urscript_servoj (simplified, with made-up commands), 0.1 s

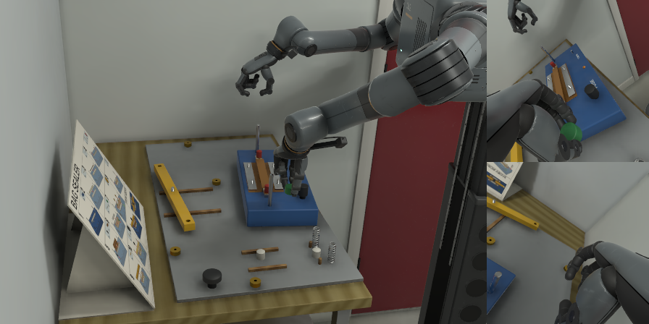R joints -12 58 -9 129 31 -64 38, 480 -330 208, 0 0 -100, 100 -1 0, 16, tips 17 24 108, 26 69 109, 6 44 75, -13 40 66. L joints 64 79 -98 130 78 -23 -18, 410 134 148, 0 1 -100, -18 98 1, 23, tips 16 -25 123, 25 -63 125, 6 -65 124, -14 -43 56. Torso joints 849. Base. Camera 591 1430 840, -4 -90 -44, -100 3 3
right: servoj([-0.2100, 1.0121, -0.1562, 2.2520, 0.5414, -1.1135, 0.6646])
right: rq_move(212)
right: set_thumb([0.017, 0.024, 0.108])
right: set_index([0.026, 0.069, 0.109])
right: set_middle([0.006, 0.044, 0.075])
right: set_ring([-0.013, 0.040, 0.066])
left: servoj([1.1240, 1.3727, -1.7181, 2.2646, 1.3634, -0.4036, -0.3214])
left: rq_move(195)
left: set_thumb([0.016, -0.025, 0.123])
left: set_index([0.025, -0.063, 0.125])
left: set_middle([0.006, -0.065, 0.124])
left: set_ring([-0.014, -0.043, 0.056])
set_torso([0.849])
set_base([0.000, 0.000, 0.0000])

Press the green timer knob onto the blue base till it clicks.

right: servoj([-0.2106, 1.0096, -0.1597, 2.2472, 0.5383, -1.1085, 0.6633])
right: rq_move(211)
right: set_index([0.026, 0.068, 0.109])
left: servoj([1.1844, 1.2337, -1.6999, 2.2357, 1.4352, -0.4710, -0.3763])
left: rq_move(235)
left: set_thumb([0.018, -0.034, 0.121])
left: set_index([0.025, -0.057, 0.123])
left: set_middle([0.006, -0.062, 0.123])
left: set_ring([-0.013, -0.042, 0.056])
set_torso([0.851])
set_base([0.000, 0.000, -0.0001])
